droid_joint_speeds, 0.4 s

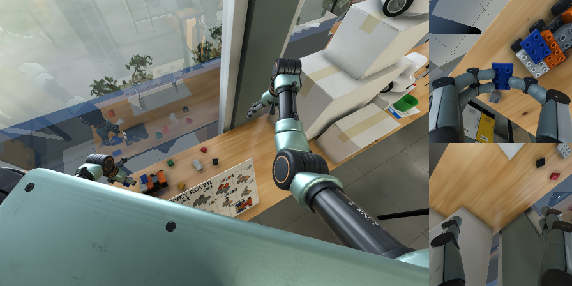R joints 43 -17 58 -12 -102 -81, 614 -90 334, 0 0 -100, 0 100 0, 126, tips 0 -75 146, 12 74 147, -12 74 147. L joints -23 40 81 43 -60 76, 260 497 83, 0 0 -100, -11 -99 0, 19, tips 0 21 130, 12 -15 131, -12 -15 131. Torso joints 924. Base. Camera 117 18 928, 47 11 -87, 24 -97 0

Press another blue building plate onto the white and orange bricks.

[0.00, 0.00, 0.00, 0.00, 0.00, 0.00, 0.00, 0.000, 0.000, 0.000, 0.000, 0.000, 0.000, 0.000, 0.000, 0.000, -0.11, -0.32, 0.41, -0.45, -0.19, 1.68, 0.97, 0.000, 0.000, 0.000, 0.000, 0.000, 0.000, 0.000, 0.000, 0.000, 0.000, 0.000, 0.000, 0.000]
